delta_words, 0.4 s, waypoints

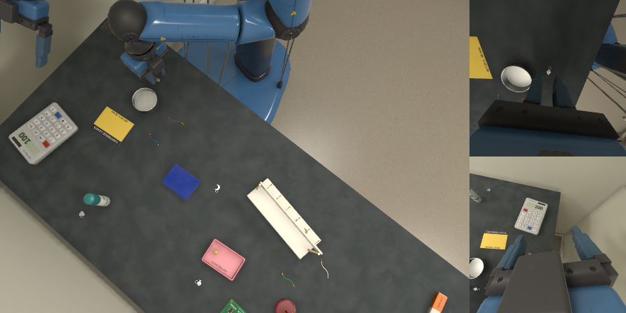R -470 659 364, -40 69 -60, -91 -21 36, 94. L -202 788 370, -1 100 -1, 68 2 73, 24. Base. Camera 832, 0 98 19, 100 0 0

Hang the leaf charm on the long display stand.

R right 0 L down 33 away 1 cw 1 tipright 1 B500500500
